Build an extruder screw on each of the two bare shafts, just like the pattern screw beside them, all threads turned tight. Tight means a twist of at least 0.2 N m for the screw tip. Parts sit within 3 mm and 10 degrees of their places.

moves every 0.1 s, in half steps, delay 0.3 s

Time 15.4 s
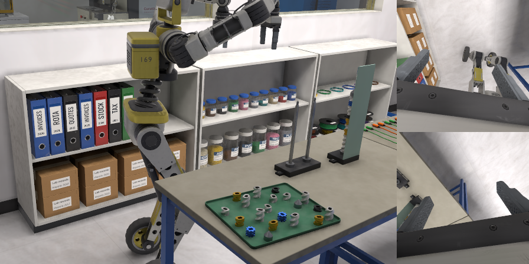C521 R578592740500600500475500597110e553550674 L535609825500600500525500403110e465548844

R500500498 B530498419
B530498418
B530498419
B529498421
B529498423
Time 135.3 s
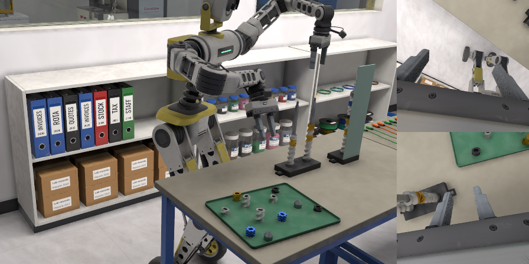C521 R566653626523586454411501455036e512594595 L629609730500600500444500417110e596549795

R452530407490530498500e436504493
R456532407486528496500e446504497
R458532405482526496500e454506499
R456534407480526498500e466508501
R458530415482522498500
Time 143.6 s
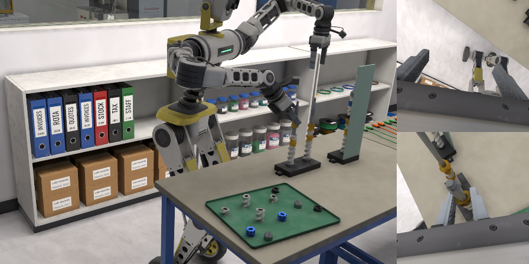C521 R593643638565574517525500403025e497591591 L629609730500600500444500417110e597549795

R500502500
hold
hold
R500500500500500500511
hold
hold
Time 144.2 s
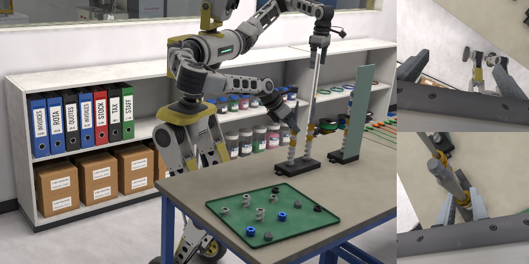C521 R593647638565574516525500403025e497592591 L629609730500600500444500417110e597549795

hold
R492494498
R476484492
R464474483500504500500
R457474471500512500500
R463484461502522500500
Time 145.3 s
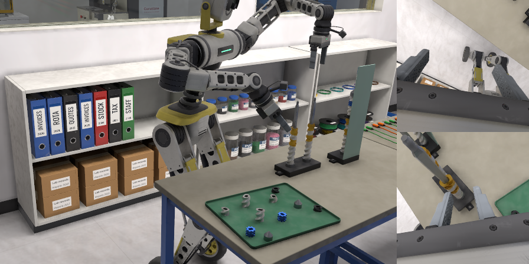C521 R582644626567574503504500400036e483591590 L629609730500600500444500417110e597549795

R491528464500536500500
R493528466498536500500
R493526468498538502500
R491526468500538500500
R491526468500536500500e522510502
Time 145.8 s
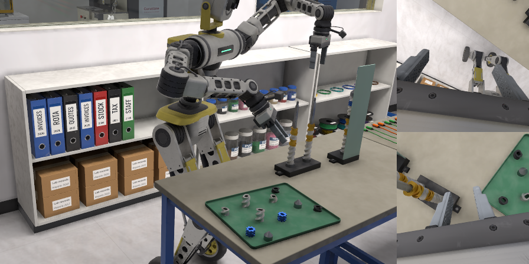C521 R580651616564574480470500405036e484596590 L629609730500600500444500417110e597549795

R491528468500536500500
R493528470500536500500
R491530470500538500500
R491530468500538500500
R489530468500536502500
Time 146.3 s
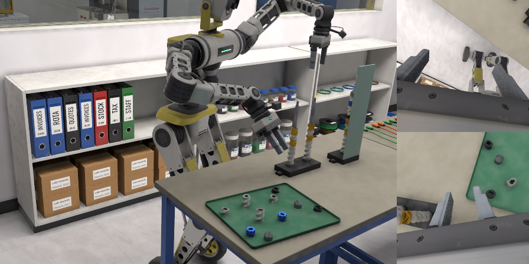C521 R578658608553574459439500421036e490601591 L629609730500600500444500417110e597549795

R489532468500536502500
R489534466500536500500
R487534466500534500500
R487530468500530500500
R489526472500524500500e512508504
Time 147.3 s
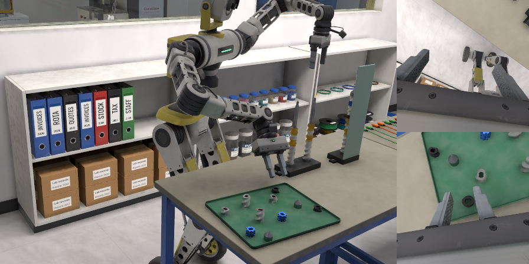C521 R572673592524574437407500464036e499609594 L629609730500600500444500417110e597549795

R500522500
R500542500
R498552502
R500546500
R500534500
R500522502
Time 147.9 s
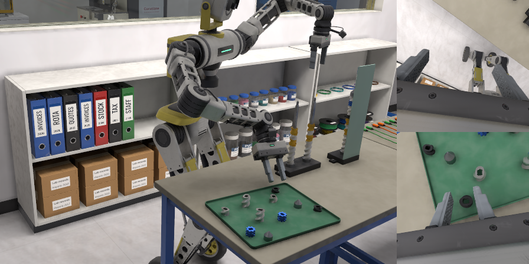C521 R572679592524574437407500464036e500613595 L629609730500600500444500417110e597549795

R500510500
hold
hold
R500500500502500500464
hold
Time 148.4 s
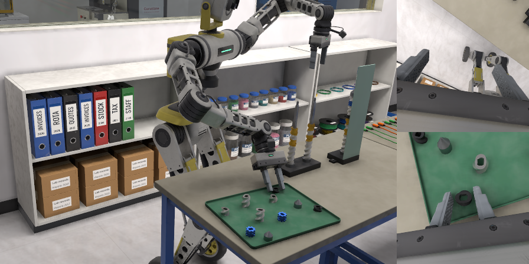C521 R572686592524574437407500464036e501616596 L629609730500600500444500417110e597549795

R500498500500500500500
hold
R500498500
R500488500
R500472500
R502452500e496472490
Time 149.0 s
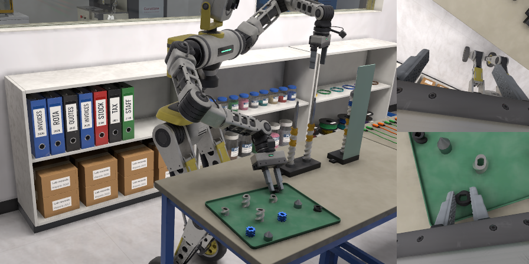C521 R572686592524574438407500464025e501615596 L629609730500600500444500417110e597549795

R504434500
R510418500
R520406500
R528402503
R534404509
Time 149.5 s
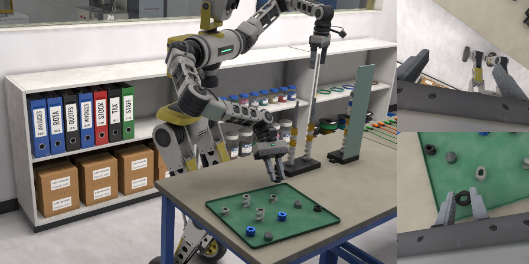C521 R573674592524574438407500464025e500610594 L629609730500600500444500417110e597549795

R536406515e534458501
R538408519500498500500
R539410529500494500500
R537414537500490500500
R533416547500486500500
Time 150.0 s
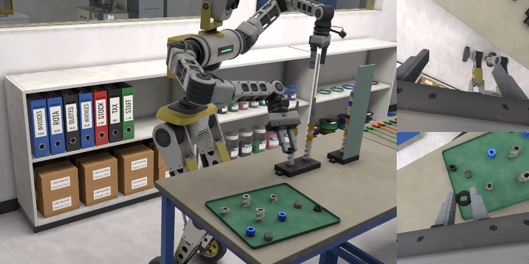C521 R582645595524574438407500464025e506598594 L629609730500600500444500417110e597549795

R529420557500484500500
R527428567500482500500
R523436576500482500500e542460521
R520448586500480500500e538442523
R516458592500480500500e537428529
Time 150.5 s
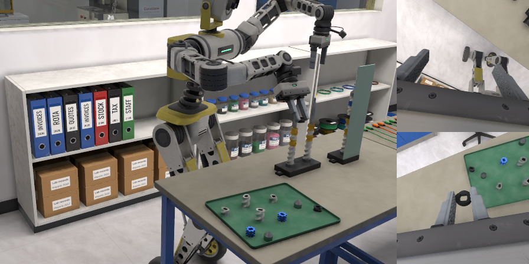C521 R591623609532575442412500452025e516589597 L629609730500600500444500417110e597549795

R516470598500482500500e541430537
R516482598500484500500e547448543
R518498588500486500500e547474541
R519508572500490500500
R517510552502492500500
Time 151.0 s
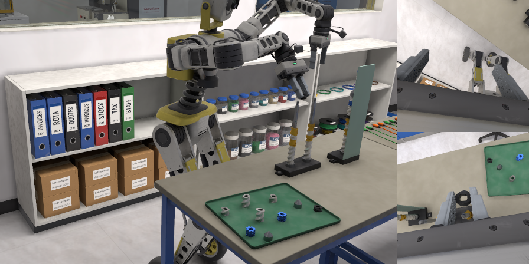C521 R595613634542574448422500438025e528573606 L629609730500600500444500417110e597549795

R513508534
R506506516
hold
hold
hold
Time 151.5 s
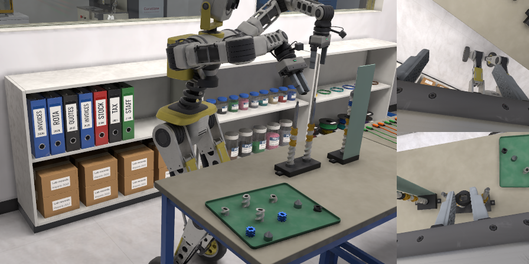C521 R599615647545575451426500433025e535572612 L629609730500600500444500417110e597549795

R532502505
R560504513
R558508513
R538508509
R518510504
R506512502
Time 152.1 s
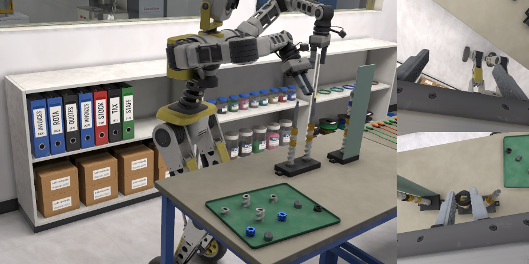C521 R607616648544575451426500433025e541574618 L629609730500600500444500417110e597549795

R502518502
R500522500
R498528500
R498532500
R500542500
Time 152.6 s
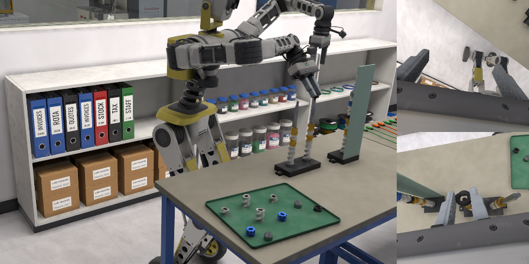C521 R611619649545575451426500433025e542576619 L629609730500600500444500417110e597549795

R500550500
R500560500
R500566500
R500558500
R500544500
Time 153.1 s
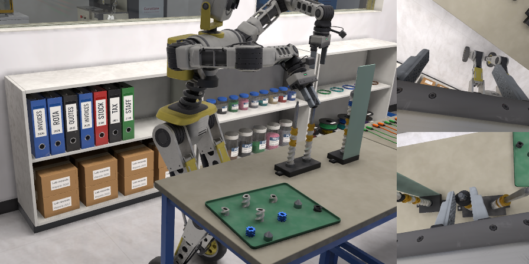C521 R611630649545575451426500433025e543582619 L629609730500600500444500417110e597549795

R500528500
R500516500
R500506500
hold
hold
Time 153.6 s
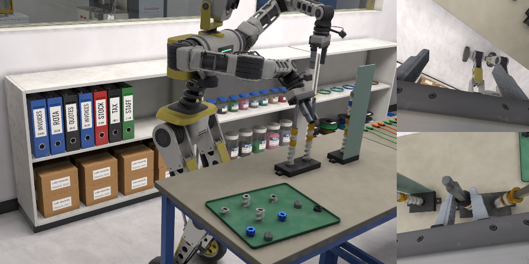C521 R611642649545575451426500433025e544588619 L629609730500600500444500417110e597549795

R500500500498500500511
hold
R500500500500500500500
hold
R494494506
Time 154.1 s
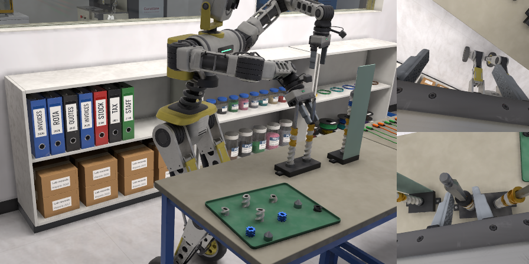C521 R611643649545574450426500433036e544588619 L629609730500600500444500417110e597549795

R482484518e502484504
R466472525
R448464523500496500500
R434456509500492502500
R426448487500488502500
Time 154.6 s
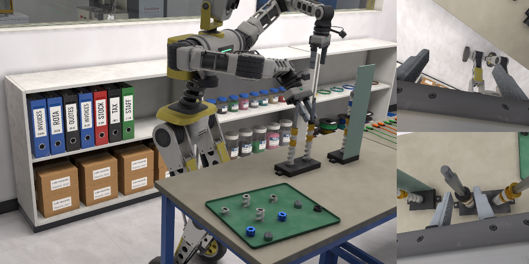C521 R608641651545574450426500433036e545587619 L629609730500600500444500417110e597549795

R423450467506486506500
R427456449512484514500
R439470433516482520500
R452488421518482524500
R466506413518480526500
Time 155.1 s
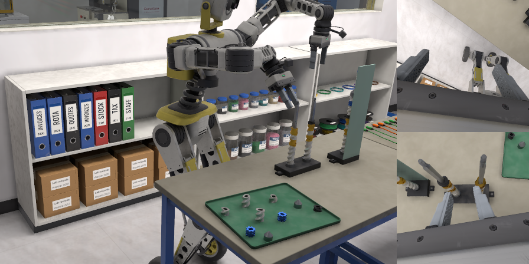C521 R588627648547578459434500425036e530579606 L629609730500600500444500417110e597549795

R480524410516480526500
R492538410514480522500
R500546410510478520500e448518485
R506552412506476514500
R514554414504476508500
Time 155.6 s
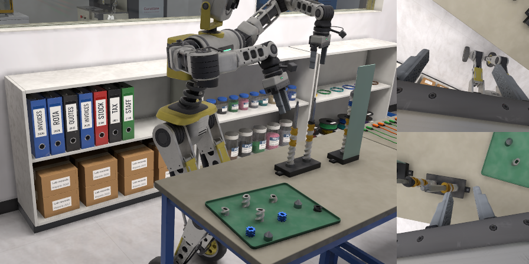C521 R580630625533592480449500414036e504584593 L629609730500600500444500417110e597549795

R518558416500478502500
R520560420498478494500
R524562422496478486500
R528562421494478478500
R533560423492478474500
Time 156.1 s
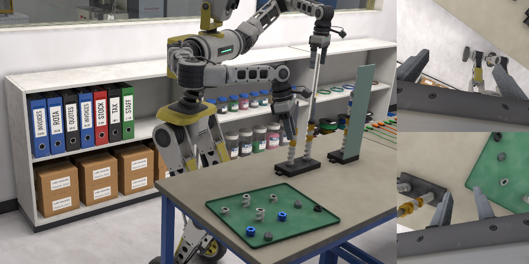C521 R584646602531595490468501405036e496590591 L629609730500600500444500417110e597549795

R535558425493480470500
R539556427495482468500
R541556429495482468500
R541550433495484472500
R539540439498488478500
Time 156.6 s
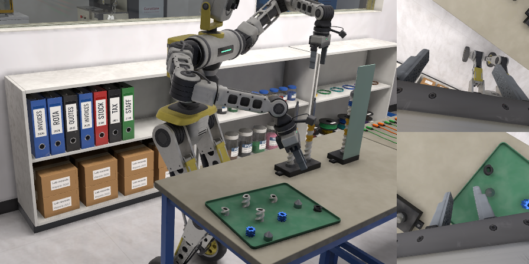C521 R592662581554584494487501401036e493601591 L629609730500600500444500417110e597549795

R535530453498490486500
R527520469
R518510484500496498500
hold
R502500500500500500500
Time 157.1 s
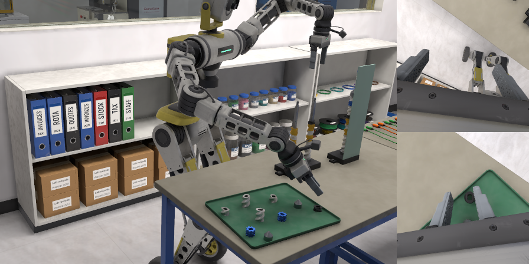C521 R601672566567574498498500400036e501611595 L629609730500600500444500417110e597549795

hold
hold
R502522500
R502542500
R502552502
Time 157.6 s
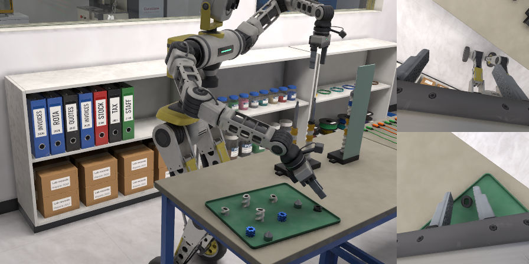C521 R602673566567574499498500400036e502612595 L629609730500600500444500417110e597549795

R500546500
R500536500
R500522500
hold
R500502500
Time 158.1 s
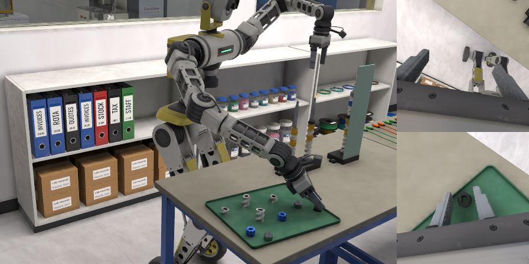C521 R602684565567574499498500400036e506618599 L629609730500600500444500417110e597549795

R500500500500500500464
hold
hold
hold
R500498500
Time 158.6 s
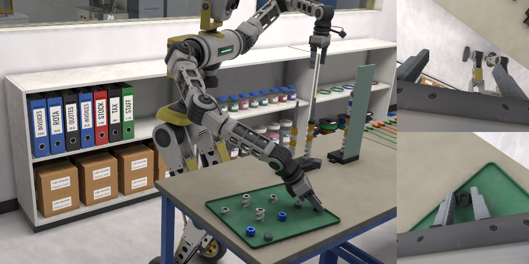C521 R602685566567574499498500400024e507619599 L629609730500600500444500417110e597549795

R500486500
R498470500
R496452510
R493440526
R487430548
R479426568500500500500e446440475
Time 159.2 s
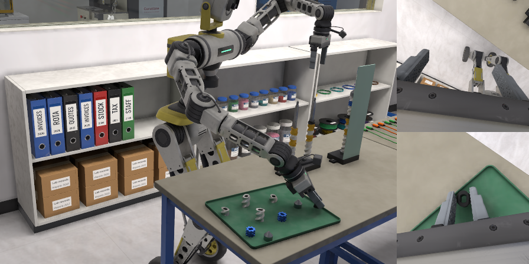C521 R602681566567574499498500400024e505617598 L629609730500600500444500417110e597549795

R476426578
R476428582
R476430582502506500500
R476430580502514502500
R478432580500524502500
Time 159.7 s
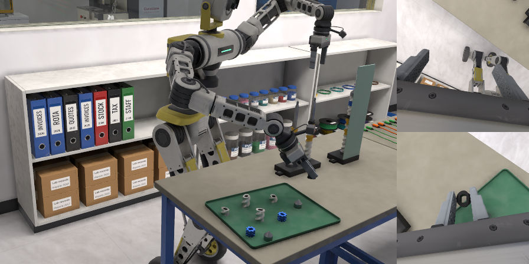C521 R597660584567574498498499400024e490602591 L629609730500600500444500417110e597549795

R479432576500532500500
R479434572500536500500
R479436568500538500500
R479438568500540500500
R479438568500540500500
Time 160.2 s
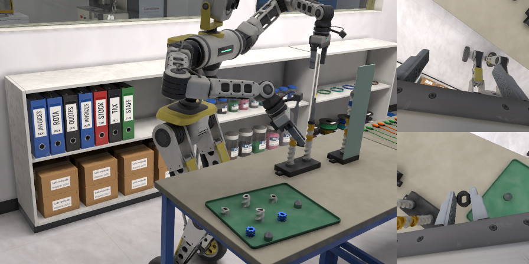C521 R590641605565574483475500403024e486596590 L629609730500600500444500417110e597549795

R479436568500538502500e582468510
R479434568500538502500e590458518
R481438564500532502500
R483446556500526502500
R489458540500518502500e552456523
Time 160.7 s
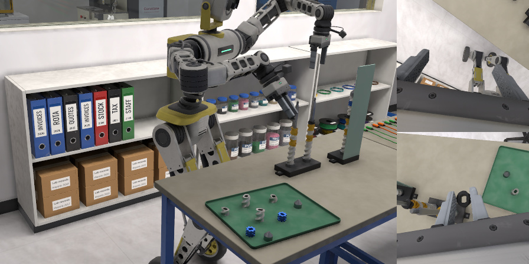C521 R585626621556574464446500416024e499591591 L629608730500600500444500417110e597549795

R493472526500510500500e528456517
R496486512e510476508
Re504494504
R500500500
hold
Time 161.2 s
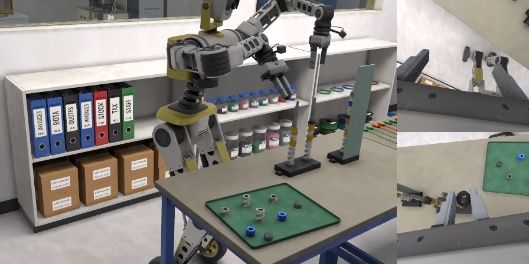C521 R581614633549574454432500427024e515579597 L629609730500600500444500417110e597549795

R506498502
R532500509500502500500
R556502515
R554506515
R538508511
R518510506
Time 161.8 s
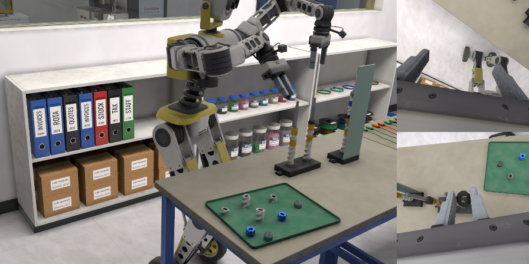C521 R586614634549574454431500428024e521579600 L629609730500600500444500417110e597549795

R506514502
R502518500
R500522500
R498528500
R500532500
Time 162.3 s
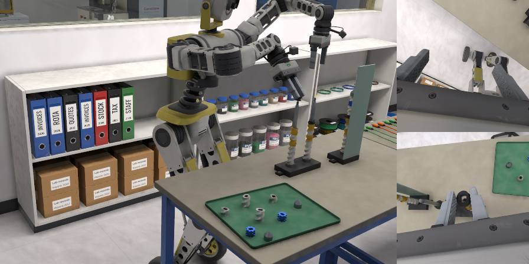C521 R593617636549574454431500428024e525581602 L629609730500600500444500417110e597549795

R500540500
R500550500
R500560500e502526500
R498566500e500526498
R500560500
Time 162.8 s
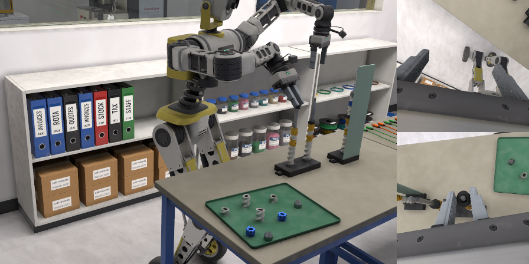C521 R593626636549574454431500428024e525587602 L629609730500600500444500417110e597549795

R500546500
R500528500
R500516500
hold
hold
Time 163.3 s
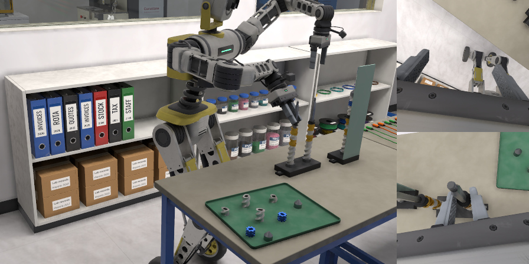C521 R593641636549574454431500428024e526593602 L629609730500600500444500417110e597549795

hold
R500500500500500502511
hold
R500500502500500500500
hold
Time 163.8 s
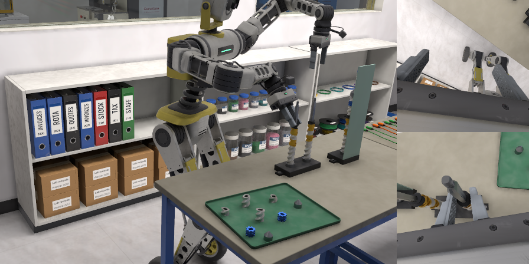C521 R593642636549574454431500428025e526593602 L629609730500600500444500417110e597549795

R492494506
R482484516
R464474519500502500500
R444470511500504500500
R432480483500510500500
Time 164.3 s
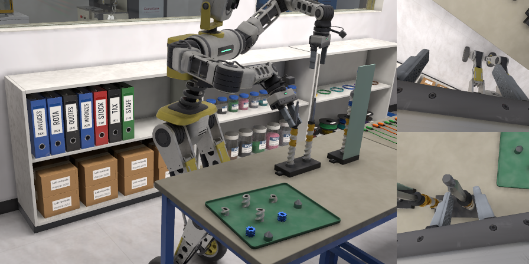C521 R591642637548574454431500428035e526593602 L629609730500600500444500417110e597549795

R431498447502516502500
R438516421506520506500e415496460
R448526411510520510500e405502464
R460530407514522512500e405506470
R466534405516524512500e414510480
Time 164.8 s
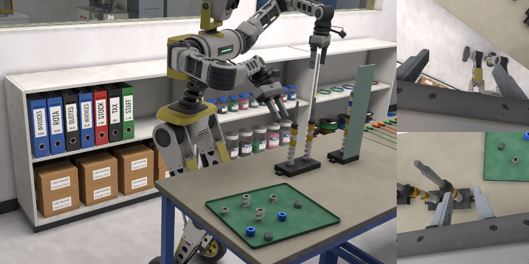C521 R576638632544575451425500434035e513591596 L629609730500600500444500417110e597549795

R470536405514526510500e428508487
R474538404512526506500e440504493
R478540404508526504500
R480540402504526502500
R480540402500526500500
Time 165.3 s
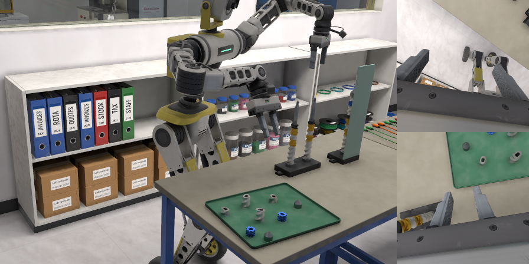C521 R567645609527584453414500450035e495593591 L629609730500600500444500417110e597549795

R480540402494526498500
R480540402488524498500
R482540402484524496500
R480542402482524496500
R480542404482522496500e508514502
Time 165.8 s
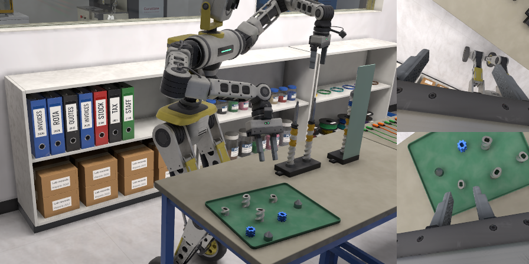C521 R561656583514586451404500472035e485596590 L629609730500600500444500417110e597549795

R480538410482518498500e510512502
R481532422486514498500e508514502
R483528442492510498500e504514502
R487518460496506498500e506504500
R494510478498504500500e506500500
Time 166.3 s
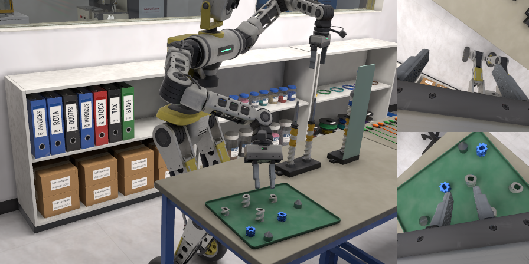C521 R555668554503576435400499494035e486601591 L629609730500600500444500417110e597549795

R498502490e504500500
Re500500500
hold
hold
R500520500
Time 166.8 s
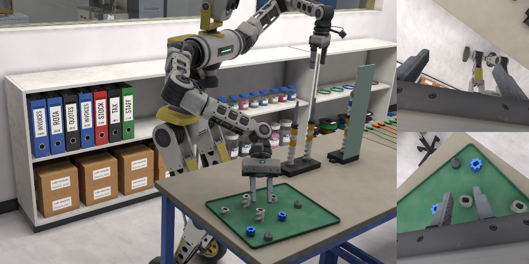C521 R552672547501574433400500499035e487602591 L629609730500600500444500417110e597549795

R500542500
R500552500
R500548500
R498536502
R500522502
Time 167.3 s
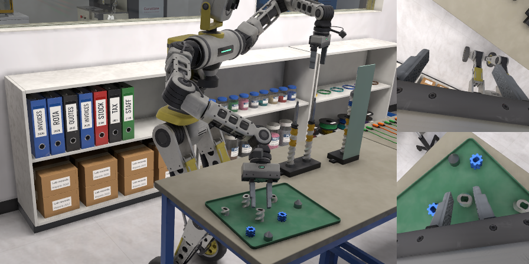C521 R552679546501574433400500499035e489605592 L629609730500600500444500417110e596549795

hold
R500502500
R500500500500498500465
hold
hold
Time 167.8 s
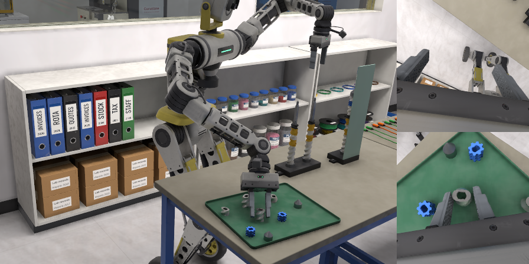C521 R552684546501574433400500499035e490607592 L629609730500600500444500417110e596549795

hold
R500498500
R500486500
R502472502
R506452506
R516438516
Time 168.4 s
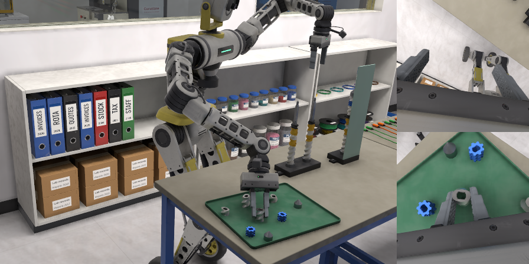C521 R552684547501574433400500498025e490607592 L629609730500600500444500417110e597549795

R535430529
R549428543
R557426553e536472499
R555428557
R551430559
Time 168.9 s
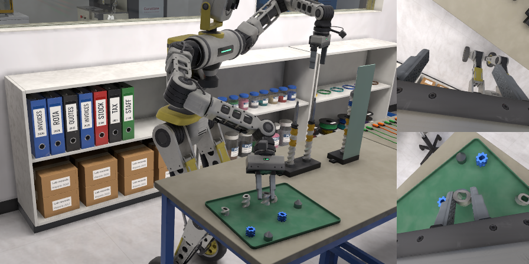C521 R558669551501574433400500498027e489603591 L629609730500600500444500417110e597549795

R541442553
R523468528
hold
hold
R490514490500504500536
